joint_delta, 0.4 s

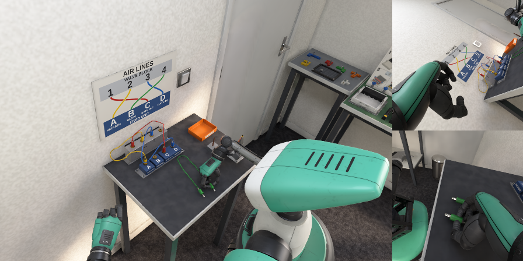R joints -7 35 14 116 80 -96 -36, 320 -251 2, -32 21 -92, 55 84 1, 1, tips 18 34 105, 19 56 107, 6 44 71, -10 40 63, -21 39 57. L joints 16 26 7 107 102 -65 -78, 513 162 181, 55 -61 -57, -3 67 -74, 22, tips 17 -21 107, 17 -73 107, 6 -44 74, -10 -41 66, -21 -39 60. Torso joints 277. Base. Camera 120 540 1076, 27 -69 -68, -88 -46 11

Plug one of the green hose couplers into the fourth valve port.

R578537534557528492485499t503521487i505480486m500500495r500500496l500500497 L500500500500500500500501t500500500i500500500m499500500r500500500l500500500
